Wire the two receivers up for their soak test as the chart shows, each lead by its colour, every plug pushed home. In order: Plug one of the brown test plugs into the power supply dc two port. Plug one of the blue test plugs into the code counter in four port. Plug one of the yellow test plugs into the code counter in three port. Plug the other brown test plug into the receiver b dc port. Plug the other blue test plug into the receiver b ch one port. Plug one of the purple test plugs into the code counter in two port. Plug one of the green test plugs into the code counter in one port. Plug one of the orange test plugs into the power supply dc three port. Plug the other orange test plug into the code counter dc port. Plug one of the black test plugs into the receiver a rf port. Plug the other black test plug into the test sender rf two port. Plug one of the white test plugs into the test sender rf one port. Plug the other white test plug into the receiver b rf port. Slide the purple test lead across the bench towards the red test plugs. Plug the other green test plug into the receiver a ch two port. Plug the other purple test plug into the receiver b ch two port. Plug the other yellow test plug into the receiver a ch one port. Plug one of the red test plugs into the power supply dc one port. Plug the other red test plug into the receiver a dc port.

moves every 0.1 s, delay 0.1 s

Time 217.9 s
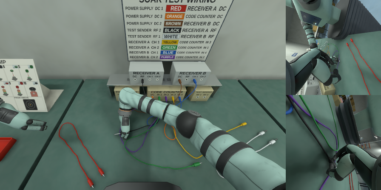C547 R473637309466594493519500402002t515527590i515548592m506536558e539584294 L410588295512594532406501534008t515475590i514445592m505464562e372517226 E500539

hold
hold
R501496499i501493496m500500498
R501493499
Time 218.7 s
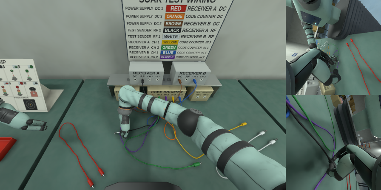C547 R473634309466594494519500402002t515527590i515548592m506536554e540583295 L410588295512594532406501534008t515475590i514445592m505464562e372517226 E500539

hold
hold
R503487497t501509496i502491495
R505477496500502500500t501515492i503485490m500500501
R508476497500507499500t502520488i504481486e520491508
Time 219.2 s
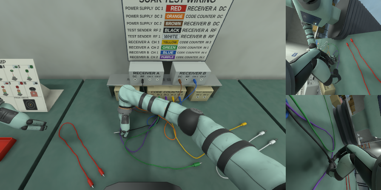C547 R473632309466594493519500402003t515527590i515548592m506537553e542582296 L411588295512594532406501534008t515475590i514445592m505464562e372517226 E500539

R513477496500512499500e527493508
R521480495500515499500t503521488i504480485m500501499
R527482494499517498500
R530485495499518498500
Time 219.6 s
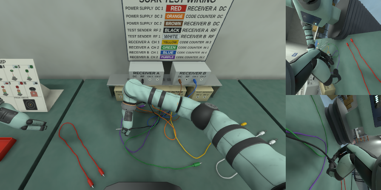C547 R479622308467594500502501400002t515528590i516548592m506537554e555580299 L411588295512594532406501534008t515475590i514445592m505464562e372517226 E500539

R531488495499518499500
R532489495499518498500
R533490496499518498500
R533492496498518499500
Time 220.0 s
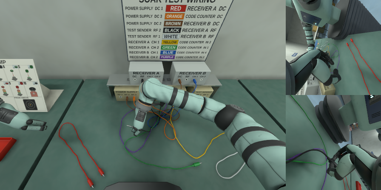C547 R490617306470595508478501403002t515529590i515548592m506538553e574580297 L410588295512594532406501534008t515475590i514445592m505464562e372517226 E500539

R533492497498518498500
R533492498498518498500
R532493499499518499500
R533494500499518498500
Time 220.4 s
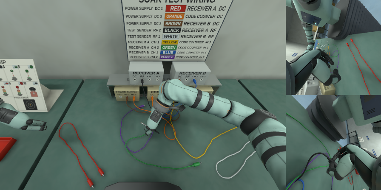C547 R506613305476596514448500415002t515529590i515548592m506538553e592578291 L410588295512594532406501534008t515475590i514445592m505464562e371517226 E500539

R533494502498517498500
R532495504498517499500
R532496505498518499500
R533497506498518499500
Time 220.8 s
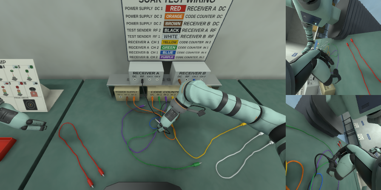C547 R521611307483597518427500432002t515529590i515548592m506538553e607575282 L410588295512594532406501534008t515475590i514445592m505464562e371517226 E500539

R532498507499518499500
R532498507499518499500
R532498507498518499500
R531498508498518499500
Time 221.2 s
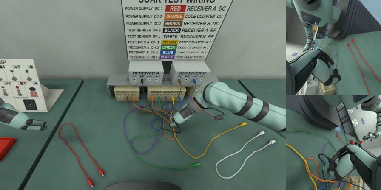C547 R534610310489597520412500453002t515529590i515548592m506538553e618570271 L410588295512594532406501534008t515475590i514445592m505464562e371517226 E500539

R531498508498518499500
R531498508498517499500
R530498508498517499500
R526498506499515499500
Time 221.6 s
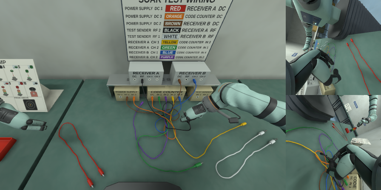C547 R550610314496598519402500482002t515529590i515548592m506538553e625565262 L410588295512594532406501534008t515475590i514445592m505464562e371517226 E500539

R521498505499512500500
R512498503500506500500
R504498500
hold
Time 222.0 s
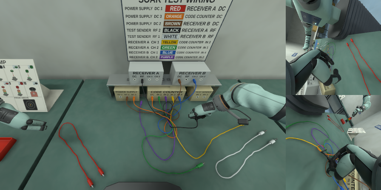C547 R559610317500598517400500500001t515529590i515548592m506538553e628561256 L410588295512594532406500534008t515475590i514445592m505464562e371517227 E500539

hold
hold
Rt503519489i505480484
hold
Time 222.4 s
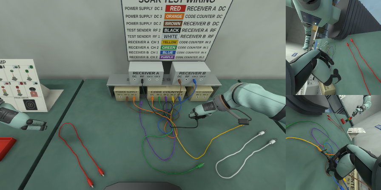C547 R559610317500598518400500500002t515529590i515548592m506538553e628560256 L410588295512594532406500534008t515475590i514445592m505464562e371517226 E500539

R500499499
hold
hold
hold
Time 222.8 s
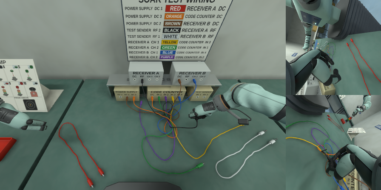C547 R559610317500598518400500499002t516529590i515547592m506538553e628560256 L410588295512594532406500534008t515475590i514445592m505464562e371517226 E500539

hold
hold
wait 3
B500493500
B499479500
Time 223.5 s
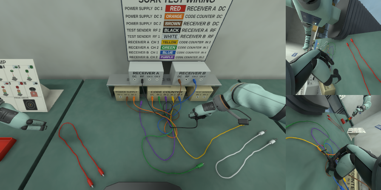C547 R559610317500598518400500499002t517529590i515547592m506538553e628560256 L410588295512594532406501534008t515475590i514445592m505464562e371517226 E500539

B499465500
R508501498 B499454499
B499448499
B499449500
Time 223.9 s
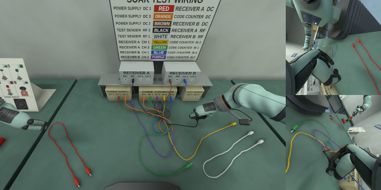C547 R560610317500598518400500500002t517528590i515547592m506538553e626560256 L411588295512594532406501534008t515475590i514445592m505464562e369517227 E500539

B499457500
Rt500519489i505480484 L494501499 B499470500
B499486500
hold
